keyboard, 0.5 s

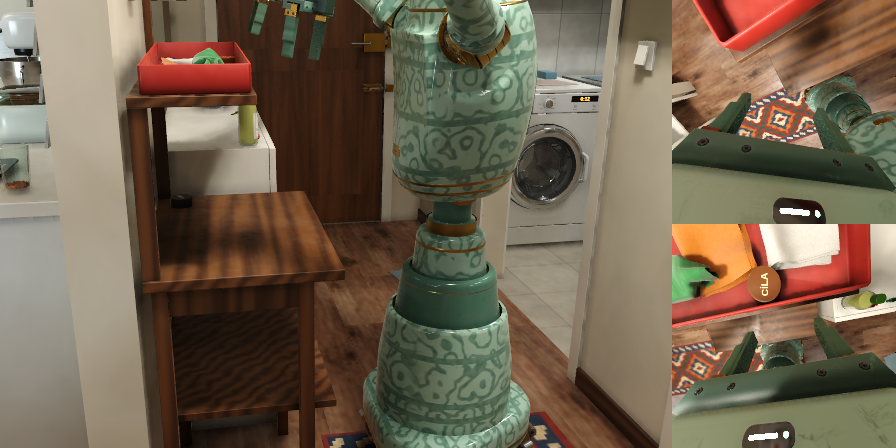R -198 89 1775, -30 95 -5, -20 -1 98, 80. L -65 113 1384, -18 98 -3, 48 12 87, 88. Base. Camera 1324, 0 31 95, 100 0 0

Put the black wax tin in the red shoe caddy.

R> d20 f71 w20
